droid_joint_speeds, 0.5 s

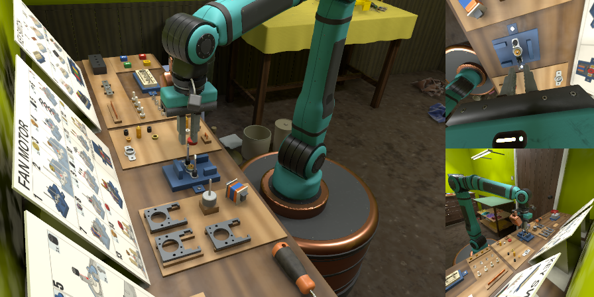R joints -11 -4 106 0 78 112, 600 110 90, 0 0 -100, 98 -18 0, 17. Camera 964 728 565, -49 -66 -57, -82 56 7

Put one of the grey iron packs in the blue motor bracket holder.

[-0.13, 0.19, -0.25, 0.00, 0.06, 0.13, 0.85]
